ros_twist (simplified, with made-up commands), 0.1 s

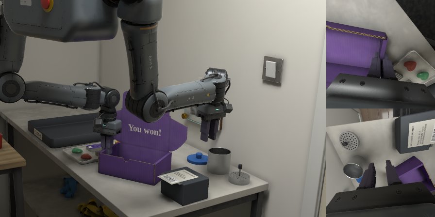R 483 -180 177, 0 6 -100, -98 19 1, 28. L 321 160 72, 0 0 -100, -29 96 0, 9. Base. Camera -784 -1025 654, 74 62 -25, 65 -76 5

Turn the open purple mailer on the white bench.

right_twist: {linear: {x: 0.000, y: 0.000, z: 0.000}, angular: {x: 0.00, y: 0.00, z: 0.00}}
right_gripper: {position: 0.028}
left_twist: {linear: {x: 0.071, y: 0.026, z: 0.000}, angular: {x: -0.01, y: 0.02, z: -0.65}}
left_gripper: {position: 0.006}
cmd_vel: {linear: {x: 0.000, y: 0.000}, angular: {z: 0.00}}
